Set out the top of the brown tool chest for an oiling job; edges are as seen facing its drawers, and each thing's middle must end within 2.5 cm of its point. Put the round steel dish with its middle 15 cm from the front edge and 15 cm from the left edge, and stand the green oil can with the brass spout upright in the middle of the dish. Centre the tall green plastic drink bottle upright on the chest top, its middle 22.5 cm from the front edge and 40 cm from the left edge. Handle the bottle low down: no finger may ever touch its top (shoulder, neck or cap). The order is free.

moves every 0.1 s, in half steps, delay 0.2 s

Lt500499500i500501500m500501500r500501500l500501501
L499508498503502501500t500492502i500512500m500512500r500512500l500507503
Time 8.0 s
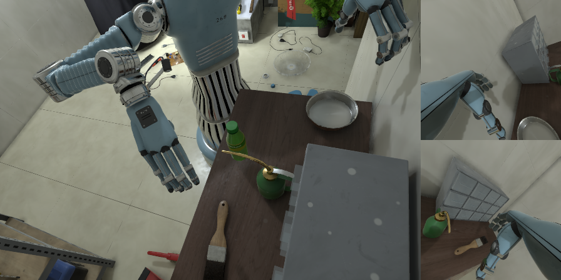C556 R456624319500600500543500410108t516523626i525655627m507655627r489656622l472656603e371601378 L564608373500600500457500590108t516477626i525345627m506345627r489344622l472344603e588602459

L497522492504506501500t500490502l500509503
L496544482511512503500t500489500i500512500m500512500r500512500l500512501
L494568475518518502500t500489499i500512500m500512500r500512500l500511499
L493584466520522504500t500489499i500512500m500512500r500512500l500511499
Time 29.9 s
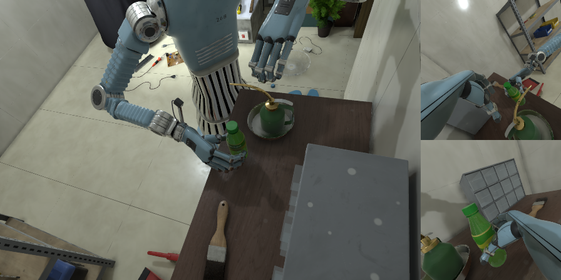C556 R483669351581544539543500410069t516547628i525632627m506633627r489634622l473636607e367655409 L514615374500600500556500583059t517449628i525374627m506373627r489374623l473371607e581616441

Rt500511500i500489500m500489500r500488500l500489499
Rt500504500i500497500m500498500r500493500l500493499
Ri500497500m500497500r500497500l500498499
Rt500501500i500498500m500499500r500495500l500496500
Rt500509500i500492500m500495500r500495500
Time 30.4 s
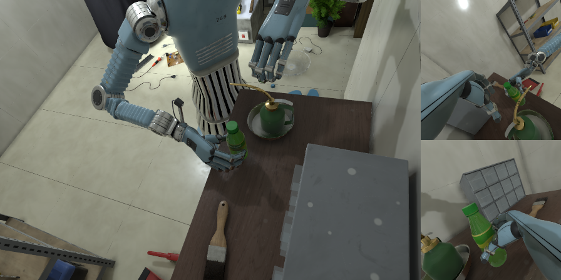C556 R483669351581544539543500410058t516552628i525626627m506626627r489625622l473628606e367656409 L514615374500600500556500583059t517449628i525374627m506373627r489374623l473371607e581616441

Rt501516500i499487500m500493500
R500496500t501518499i499487499m500493499
R500490500t501517499i499486499m500491499r500496500l500498500
R500482500i499485499l500498500
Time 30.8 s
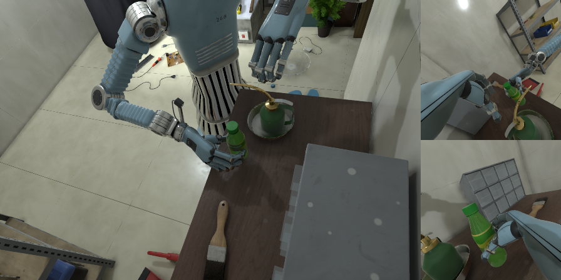C556 R483669351581544539543500410054t516555628i525625628m506625627r489622622l473624606e367656409 L514615374500600500556500583059t517449628i525374627m506373627r489374623l473371607e581616441

R499474503l500498500
R499476503m500491499r500496500
hold
hold
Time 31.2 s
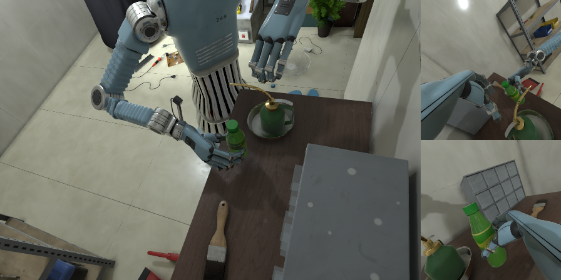C556 R483665351581544539543500410051t516558629i525625628m506625628r489621623l472622606e367655409 L514615374500600500556500583059t517449628i525374627m506373627r489374623l473371607e581616441

hold
R506500492
R512500479500502500500
R523502461500506500500
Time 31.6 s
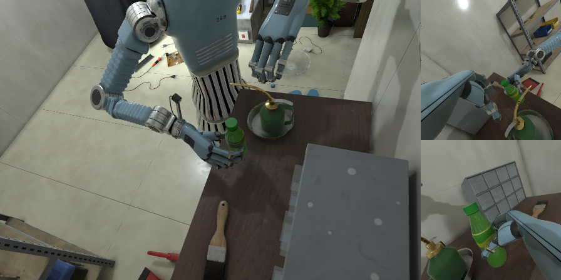C556 R483664351581544539543500410051t516558629i525625628m506625628r489621623l472622606e367655408 L514615374500600500556500583059t517449628i525374627m506373627r489374623l473371607e581616441

R534500444499510498500
R542500431500514500500
R544500424500516500500
R545498421500516500500
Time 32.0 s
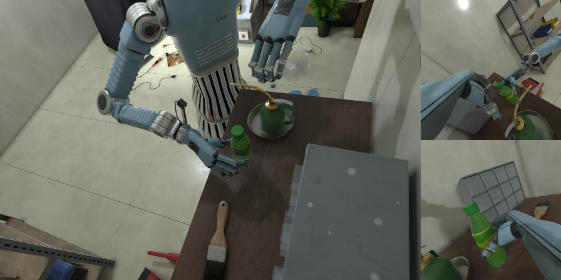C556 R488664342583543536540500408051t516558629i525625628m506625628r489621623l472622606e374659403 L514615374501600500556500583059t517449628i525374627m506373627r489374623l473371607e581616441

R547498421500516500500
R547500421500518500500
R544502424498518501500
R537506439498514501500
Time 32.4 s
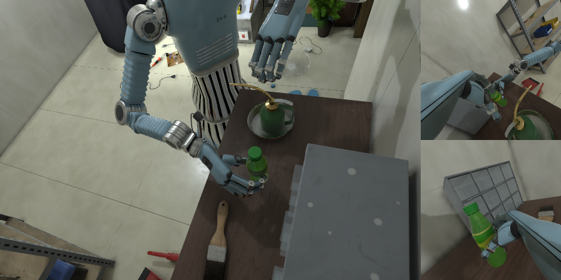C556 R498664325586543527530500404051t517558629i525625628m506625628r489620623l472622606e390666394 L514615374501600500556500583059t517449628i525374627m506373627r489374623l473371607e581615441

R527512455500510500500
R514518474500508500500
R505520490
R500516500
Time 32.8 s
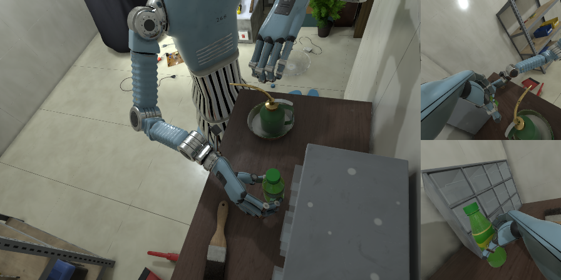C556 R506666311588543519521500402051t517558629i525625628m506625628r489620623l472622606e404667388 L514615374501600500556500583059t517449628i525374627m506373627r489374623l473371607e581616441

R498508501t499510499i499488499m500493499r500497500
Rt500503500i500496500m500498500r500499500
Rt500499500i500501500m500501500r500501500l500501500
Rt500497500i500503500m500503500r500504500l500504500
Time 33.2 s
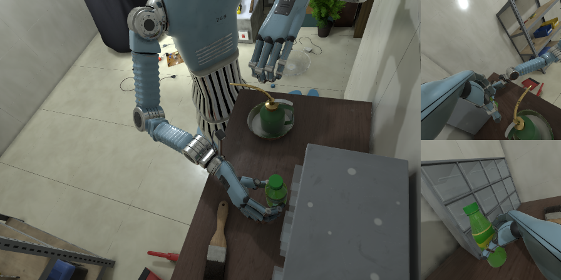C556 R507669309589543517519500402051t516558629i525625628m506625628r489620623l472622606e406668389 L514615374500600500556500583059t517449628i525374627m506373627r489374623l473371607e581616441

Rt500496500i500505500m500505500r500506500l500506500
Rt500487500i500511500m500512500r500516500l500517500
Rt500486499m500509500r500513500
Rt500491499i500506500
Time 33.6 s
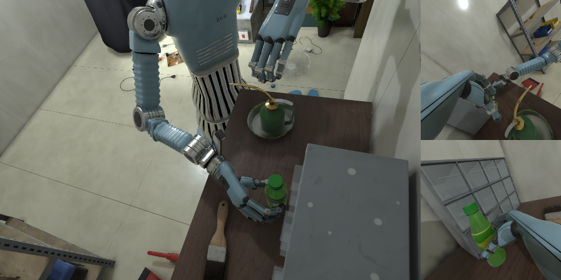C556 R507669309589543517518500402058t516554629i525628628m507628628r489624623l472625606e405669389 L514615374500600500556500583059t517449628i525374627m506373627r489374623l473371607e581616441

Ri500501499m500500499
hold
Ri500499500
hold
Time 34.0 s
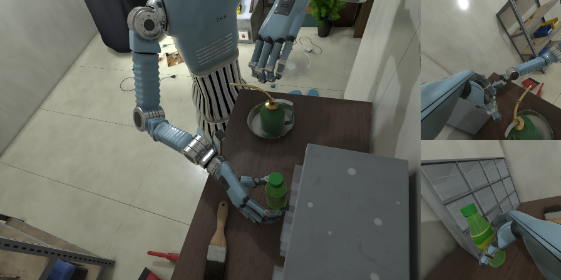C556 R507669309589543517518500402079t516542628i525637628m507637628r489637623l472640606e405669389 L514615374500600500556500583059t517449628i525374627m506373627r489374623l473371607e581616441

hold
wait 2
R492498501
R480496498
R466494492
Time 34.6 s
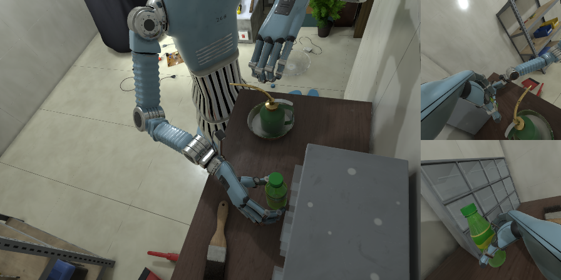C556 R507669309589543517518500402078t516542628i525636628m507636627r489637623l472640606e406669389 L514615374500600500556500583059t517449628i525374627m506373627r489374623l473371607e581616441

R453492491
R446490491e454484501
R444486489e454480501
R447472486
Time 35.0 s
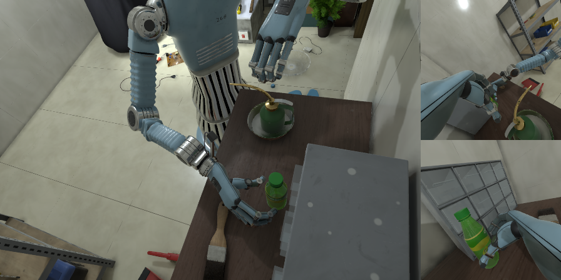C556 R500668308589543517518500402078t516542628i525636628m507636627r489637623l472640606e399666389 L514615374500600500556500583059t517449628i525374627m506373627r489374623l473371607e581616441

R451456487
R458444487
R466436486
R475446489
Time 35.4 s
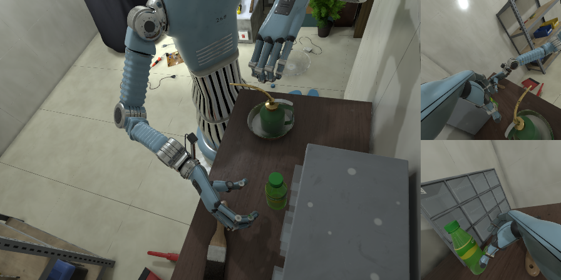C556 R488662305589543517518500402078t516542628i525636628m507636627r489637623l472640606e389660388 L514615374500600500556500583059t517449628i525374627m506373627r489374623l473371607e581616441

R485466492
R494482496
hold
hold
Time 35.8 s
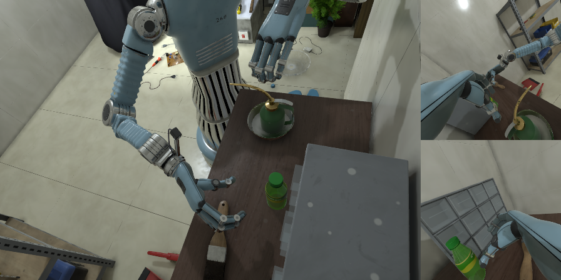C556 R482652303589543517518500402078t516542628i525636628m507636627r489637623l472640606e384653385 L514615374500600500556500583059t517449628i525374627m506373627r489374623l473371607e581616441

hold
hold
hold
hold
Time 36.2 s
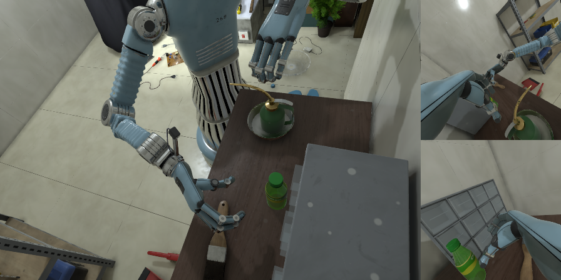C556 R482651302589543517518500402078t516542628i525636628m507636627r489637623l472640606e384653385 L514615374500600500556500583059t517449628i525374627m506373627r489374623l473371607e581616441

hold
hold
hold
hold
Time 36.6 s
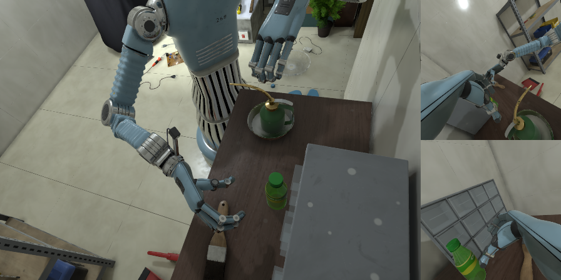C556 R482651302589543517518500402078t516542628i525636628m507636627r489637623l472640606e384653385 L514615374500600500556500583059t517449628i525374627m506373627r489374623l473371607e581616441

done
